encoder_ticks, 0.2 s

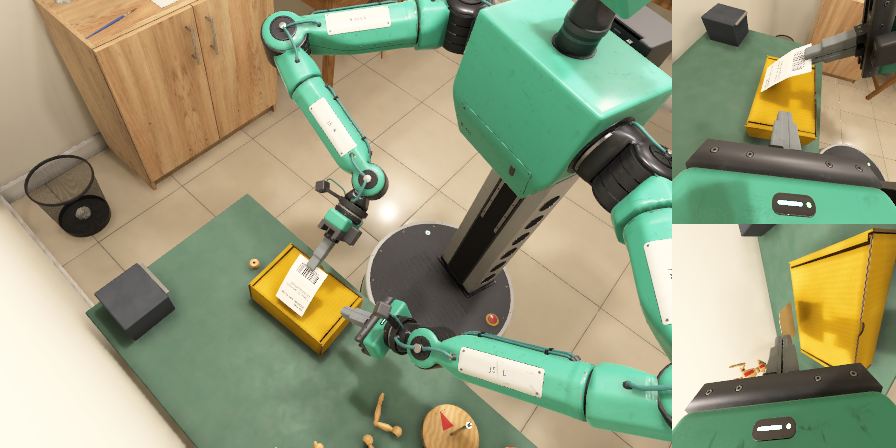R joints 83 25 -109 118 13 -69 5, 581 21 174, 78 32 -54, -50 -21 -84, 0. L joints 105 49 -139 113 32 5 -131, 564 143 148, 33 -75 -57, -92 -40 0, 0. Torso joints 683. Base. Camera 810 404 1034, -31 -44 -84, -87 48 7
2995,2330,813,3394,2201,1263,2107,0,3242,2608,471,3334,2409,2104,563,0,683,0,0,2048

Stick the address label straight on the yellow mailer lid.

2989,2322,813,3398,2197,1252,2110,0,3243,2608,471,3335,2409,2103,563,0,683,0,0,2048
